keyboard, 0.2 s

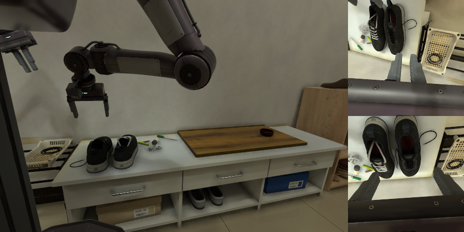R -311 156 614, -11 91 41, -97 0 -26, 98. L -540 -7 648, 33 94 9, -91 34 -23, 14. Base. Camera 808, 1 25 97, 100 -2 0

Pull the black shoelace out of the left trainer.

R> d1 f18 L> a1 f17
